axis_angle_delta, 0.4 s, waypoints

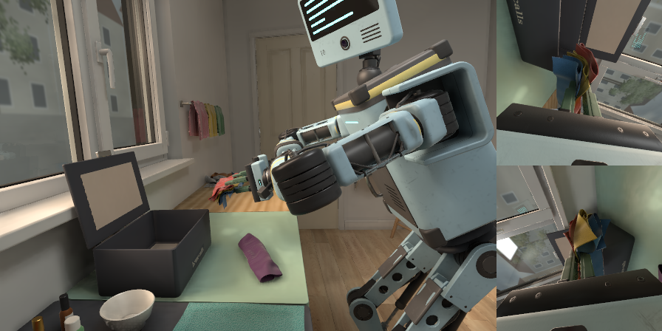R 540 -71 203, 95 24 -20, -21 -1 -98, 7. L 535 69 204, 95 -24 -21, 22 -1 98, 14. Base. Camera 363 941 389, 13 -98 -14, -99 -12 -5

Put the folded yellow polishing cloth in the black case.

right position: 0.0 0.0 0.0; gripper: 0.6
left position: 0.0 0.0 0.0; rotation: -0.99 -0.11 0.11 0.2; gripper: 1.2
base: 0.8 1.5 0.0
